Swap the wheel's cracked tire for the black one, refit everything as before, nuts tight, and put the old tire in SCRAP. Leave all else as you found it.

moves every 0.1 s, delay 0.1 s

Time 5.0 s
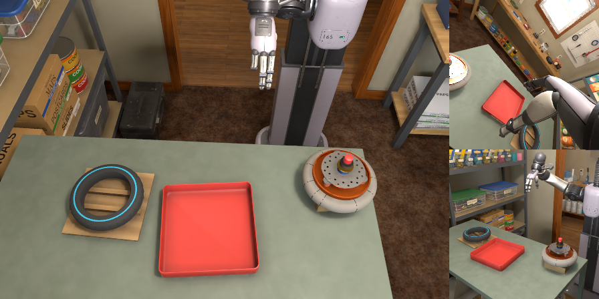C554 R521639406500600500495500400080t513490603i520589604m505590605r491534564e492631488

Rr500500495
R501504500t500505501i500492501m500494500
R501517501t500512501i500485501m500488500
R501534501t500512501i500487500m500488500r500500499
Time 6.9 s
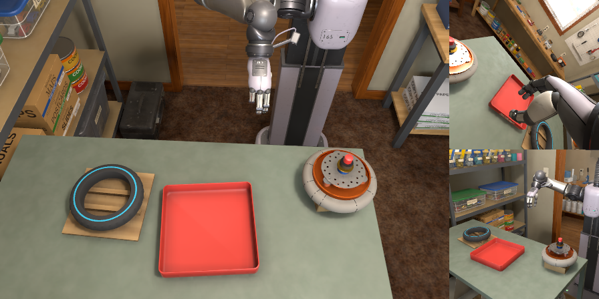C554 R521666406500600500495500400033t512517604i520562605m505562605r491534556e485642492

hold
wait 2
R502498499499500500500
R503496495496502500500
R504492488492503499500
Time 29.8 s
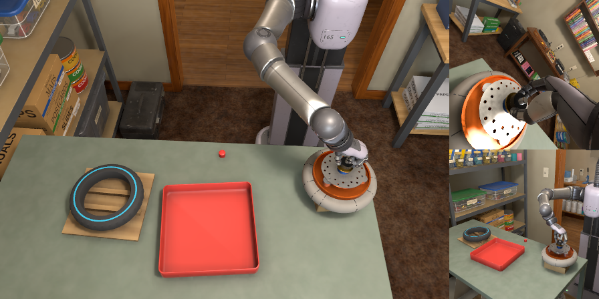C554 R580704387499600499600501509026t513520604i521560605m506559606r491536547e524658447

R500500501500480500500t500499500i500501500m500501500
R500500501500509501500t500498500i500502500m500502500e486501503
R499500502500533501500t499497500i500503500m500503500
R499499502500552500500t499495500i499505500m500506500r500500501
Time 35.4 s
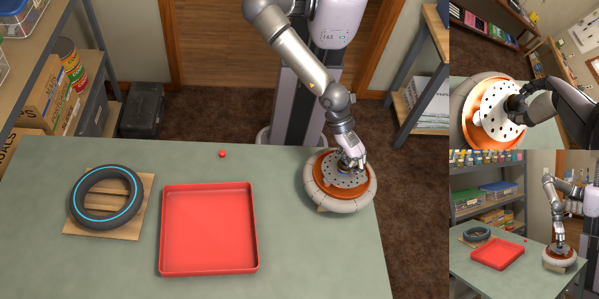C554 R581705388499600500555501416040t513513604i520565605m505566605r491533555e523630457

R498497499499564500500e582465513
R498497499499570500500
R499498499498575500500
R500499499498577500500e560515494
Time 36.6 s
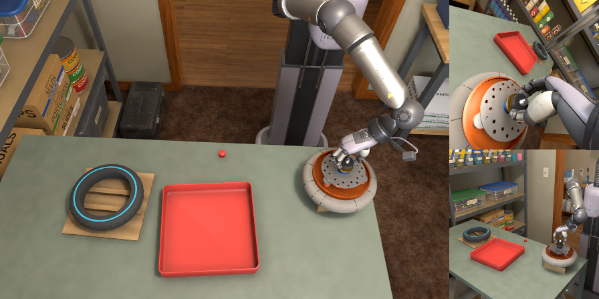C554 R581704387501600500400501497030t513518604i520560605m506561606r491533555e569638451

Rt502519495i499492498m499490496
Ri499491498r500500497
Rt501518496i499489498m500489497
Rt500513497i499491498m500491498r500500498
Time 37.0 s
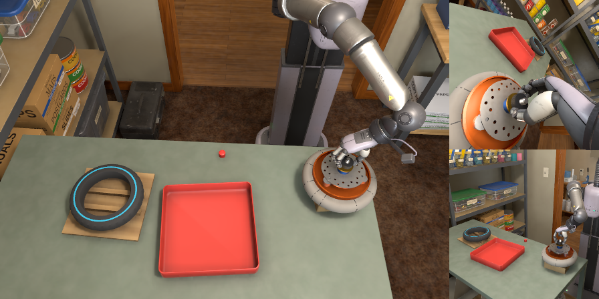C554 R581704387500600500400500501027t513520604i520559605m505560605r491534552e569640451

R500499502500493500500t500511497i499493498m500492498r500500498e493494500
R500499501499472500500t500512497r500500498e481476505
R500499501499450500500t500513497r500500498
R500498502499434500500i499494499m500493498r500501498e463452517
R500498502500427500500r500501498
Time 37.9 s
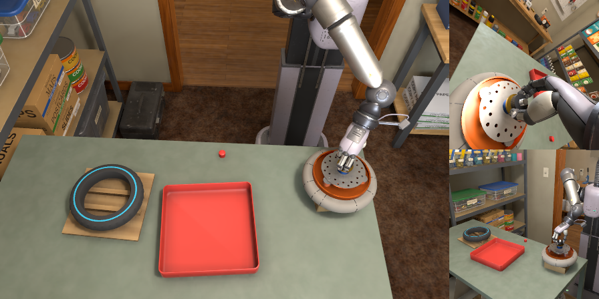C554 R581704387500600500447500415027t513519604i520558605m505559605r491535548e552621458

R499499502499431500500t500519495i499491498r500501499
R499499502499436500500
R500499501499441500500
R499499500499443500500
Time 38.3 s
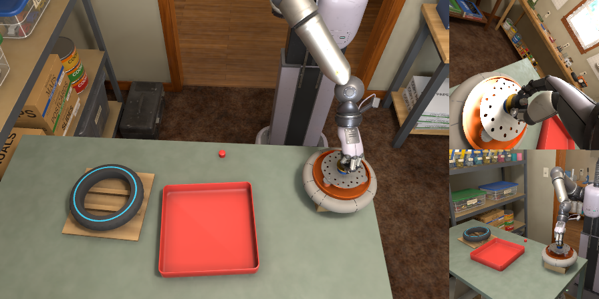C554 R581704387500600501522501402026t512520604i520559605m505560605r491536547e532623459

R498499500499444499500
R498499500499443499500t501513497i499494499m500492498
R498499499499441499500t501512497
R499499499499436500500t501514497
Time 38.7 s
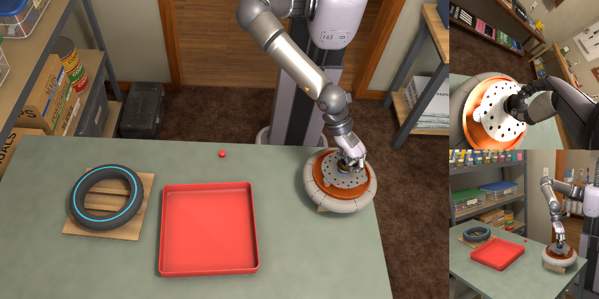C554 R581704388500600501574501433027t512519604i520559605m505559605r491536547e516640456

R499499499499430499500t500516496i499492498m500491497
R500499500499430499500t499518495i499490497m500490497
R500499500500433499500t499518495
R500499500500443499500t499511497i499493498m500494498
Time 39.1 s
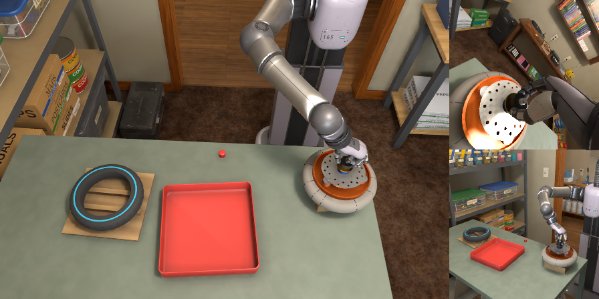C554 R580704387499600500600501497027t513520604i520560605m506560606r491536547e521655449

R501499501500460499500t500502500i499499500m500499500
R501499501500483500500t500498500i500501500m500501500
R500499501500512501500t500497500i500502500m500502500e482500503
R499499501500534501500t499497500i500503500m500504500
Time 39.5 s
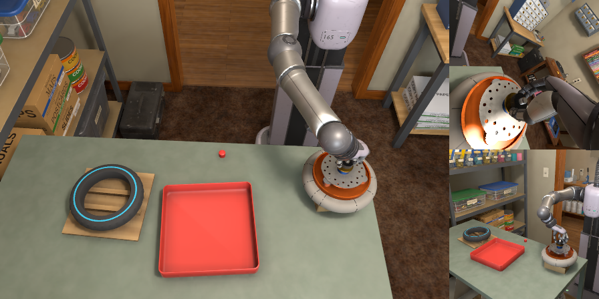C554 R580704387501600500589499545030t514518605i520561605m506561606r491536547e538659444

R499499501499552501500t499495500i500505500m500505500r500499501
R500498502499564500500t499496500r500499504
R501498503499569499500i499502500m500501499r500498505
R503498504499569498500r500498505e466459526
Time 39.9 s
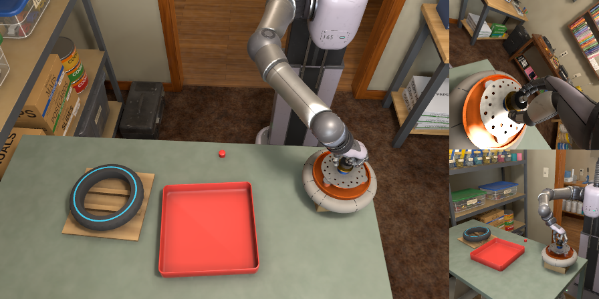C554 R580704386498600500600502500039t513514604i521566605m506566606r491535548e522656448

R504499504500566497500i500499500r500499504e490446522
R505499503500562497500i500499500r500500503e515436517
R504499502500558498500r500500502e539429515
R502498502500556498500e559430515
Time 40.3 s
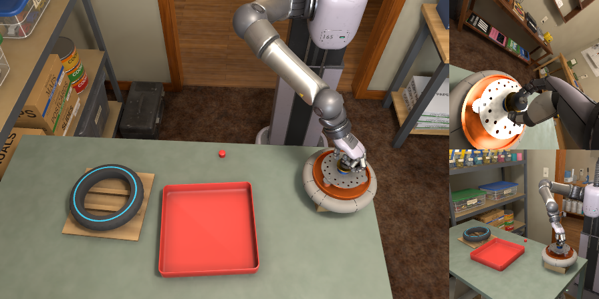C554 R580704387499600500575501433040t513513604i520566605m506565605r491534554e516640456

R500498501499556499500r500500501e572439515
R498498500499560499500
R498498499499567500500
R499498499499573500500e575488505
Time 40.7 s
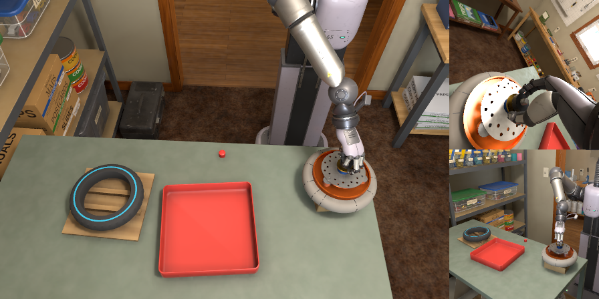C554 R581704388500600501524501403040t513513604i520565605m506565605r491534555e536620460

R500498499498576500500
R501499500499577500500
R502499501499576500500e546532484
R504500502500576500500t500505500i500495500m500495500e532545476
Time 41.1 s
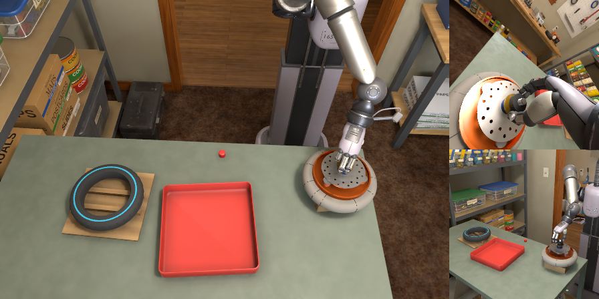C554 R580704387500600500447500415040t513513604i520565605m506565605r491534555e558619461

R504500502500576500500e522557471
R502500503501565500500t500505500i500495500m500495500e514556473
R500500503501544500500t500504500i500495500m500495500
R499499503501511500500t500504500m499500500
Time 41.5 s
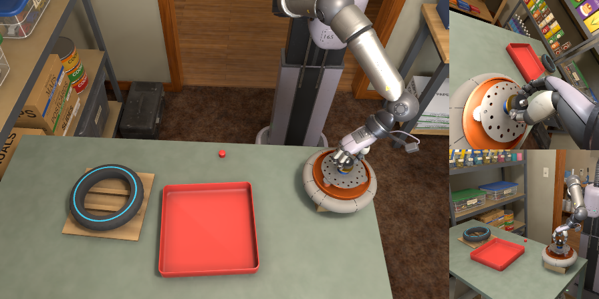C554 R581704386501600499402500481031t513517604i520561605m506561605r491534555e567634453

R500499503500475501500i500498499m499498499e486479507
R500499503499448501500t501511498i499496499m499494498r500500498
R500498503499432500500t501518495i499492498m500491497
R500498503500426500500t500519494i499491497m500491497r500500497
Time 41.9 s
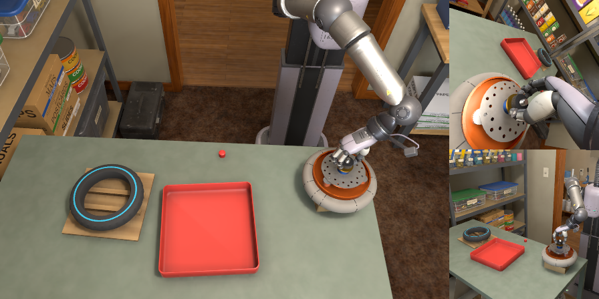C554 R581704387500600500403500474028t514519605i520559605m505560605r491534555e564633453

R499498503500424500500t499520494i499490498m500491498
R499498502500423500500r500500498e446476515
R499498503500423500500t498520494r500500498
R499498503500426500500r500500498
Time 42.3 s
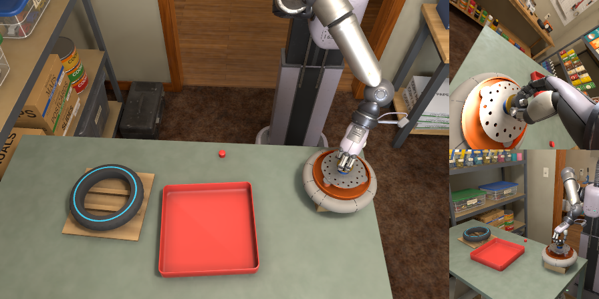C554 R581704387500600500452500413026t515519604i520557605m505559605r491534552e552620459

R498499502499431500500e430518499
R499499502499437500500t497518495m500491497r500501498
R498499501499441500500t498517495i499491497m500491497r500501498
R498499500499443500500t498516496m500491497r500501498
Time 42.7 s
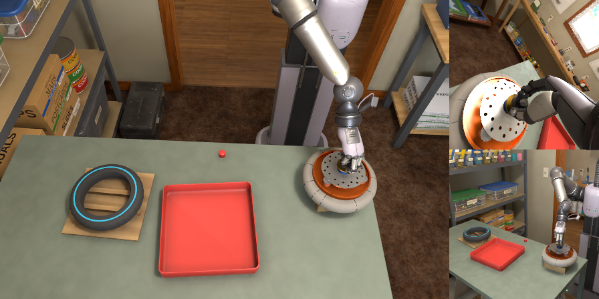C554 R581704387500600501526501403026t514520604i520558606m505560605r491534550e531623459

R497498499499443499500t499515496i499492498m500492497r500501498
R497498499499442499500t500517495m500491497
R497498499499440499500t500520494i499491498m500491497r500501499
R497499498499434499500
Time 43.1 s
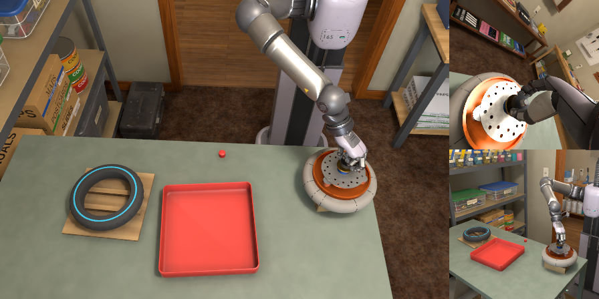C554 R581704388499600501577501436026t513520604i520557605m505559605r491535547e516642455

R498499498500430499500
R498499498500431498500t498519494
R499499498500435498500t498517495
R500499499500449498500t499508498i499495499m500495499
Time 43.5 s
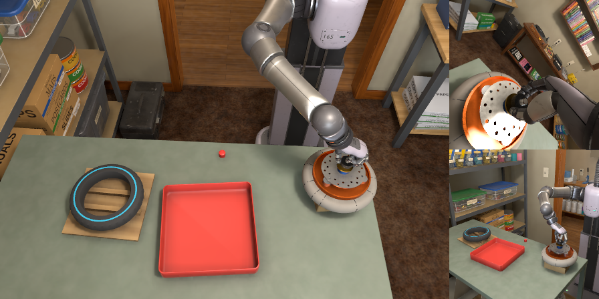C554 R580704387498600500600502503026t514520604i521558605m506560605r491536547e523655448

R500499499500466499500t500499500i500499500m500499500
R500499500500482500500t499498500i500501500m500501500
R500499500t499497500i500502500m500503500
Rt499496500i500503500m500504500
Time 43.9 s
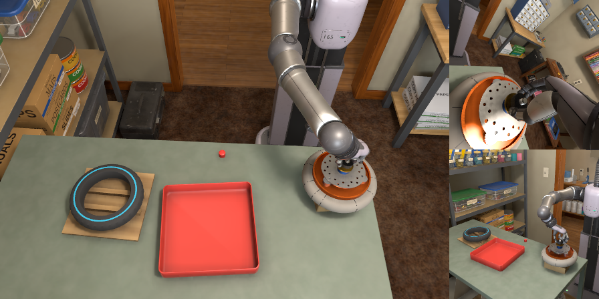C554 R580704387501600499589499547029t515519604i521560606m506561606r491536547e539659444

Rt499495500i499506500m500505500r500499502
Rt499496500i499505499m499503499r500498505
Rt499498500i499502499m499501499r500498506
Rt499499500
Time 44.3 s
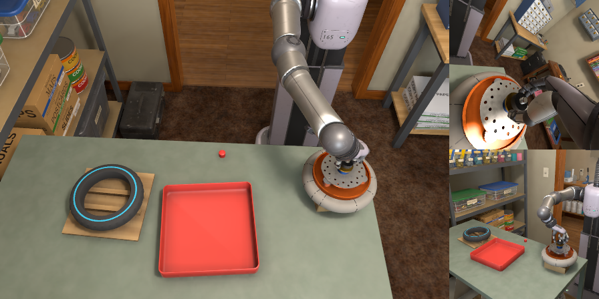C554 R580704387500600500587500549039t514514604i520566606m506566605r491535549e541659444

R501499501500511500500r500500504e481500502
R501499501500527500500t499500500
R500499501500543500500
R499498502500557500500
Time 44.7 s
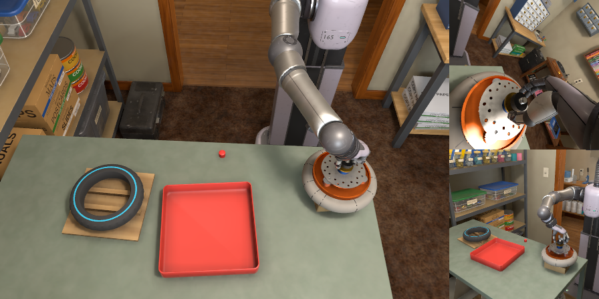C554 R580704387500600500592500540040t513513604i520566605m505566605r491534555e536659444

R500498503500566499500e439475528
R502498504500569498500
R504498504499569498500
R504498503499565497500
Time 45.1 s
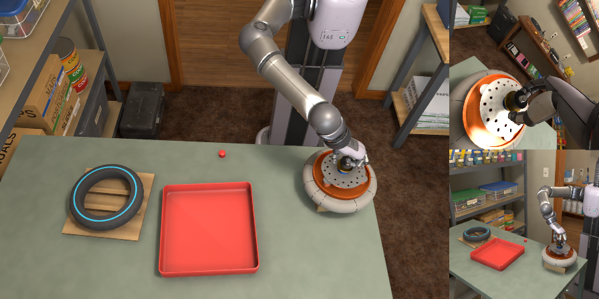C554 R579704387498600500597502476040t513513604i520566605m505566605r491534555e517652451

R504499503499561497500
R504499502500558498500
R502499502500557498500e565433515
R499498501500557499500
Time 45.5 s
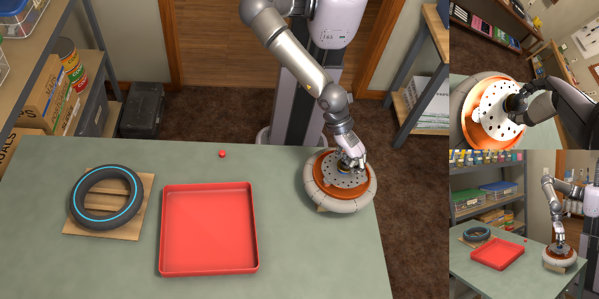C554 R581704387499600500560501420040t513513604i520566605m505566605r491534555e521632457

R498498500499561499500
R498498499499567500500e579477510
R499498498498573500500
R501498499498576500500
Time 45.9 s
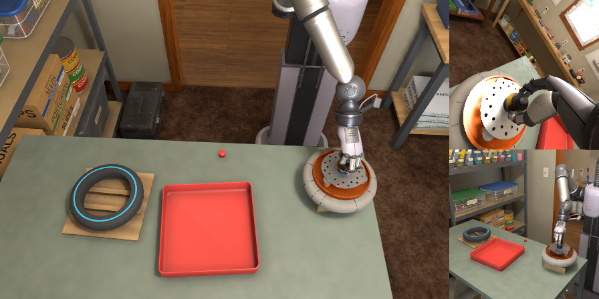C554 R580704388500600501500501400040t513513604i520566605m505566605r491534555e545617461

R502498500499577500500e554522490
R503499501499576500500t500501500e537536480
R503500502500576500500t500505500i500495500m500496500e524549472
R502501502500576500500e518561468
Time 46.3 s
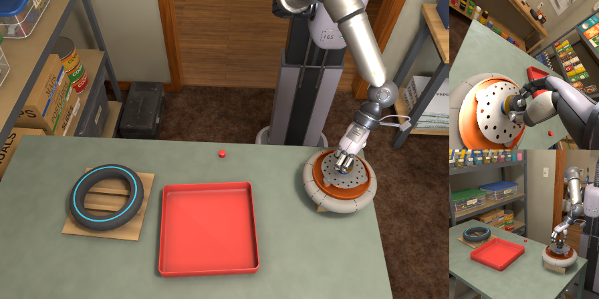C554 R580703387500600500426500433040t513513604i520566605m505566605r491534555e563622459

R501501503501563500500t500505500m500496500
R500500504501542500500t500504500i500496500m500496500
R500499503501507500500t500504500i500496500m500499500
R499498503500472501500i500499500e487475508
